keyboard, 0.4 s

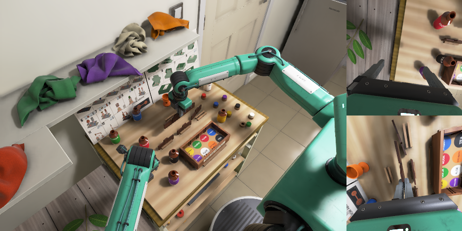R 9 841 674, 0 100 0, 67 0 -74, 4. L -138 801 333, -12 98 13, 74 0 68, 110. Base. Camera 953, -2 79 62, 100 3 0

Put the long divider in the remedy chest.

R> d62 r30 s68 x4
